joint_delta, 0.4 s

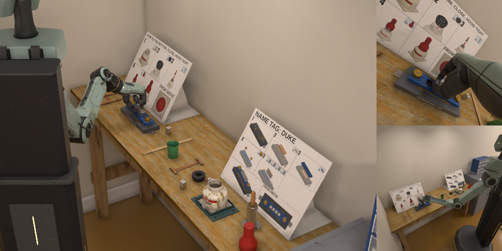R joints 10 33 72 -38 -73 53, 765 -235 62, 11 -17 -98, 47 -86 20, 5, tips 20 39 148, 21 71 150, 9 54 76, -13 52 68. Torso joints 595. Base. Camera -1559 -460 1366, 86 0 -52, 0 -100 0

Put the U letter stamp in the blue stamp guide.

R500500497499501501501t500499500i500501500m500499500r500500500 B500500500
